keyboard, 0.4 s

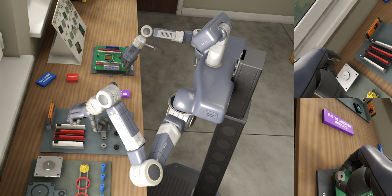R 29 1252 1662, -18 98 11, -56 -1 -83, 8, tips 11 29 124, 16 60 125, 6 45 63, -10 42 56, -22 42 51. L -141 1042 994, -1 100 0, 94 1 -35, 72, tips 15 13 123, 15 -106 123, 6 -43 74, -10 -40 66, -21 -39 59. Base. Camera 1293, 7 66 75, 99 -11 0

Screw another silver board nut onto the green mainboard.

R> f1 e4 x8
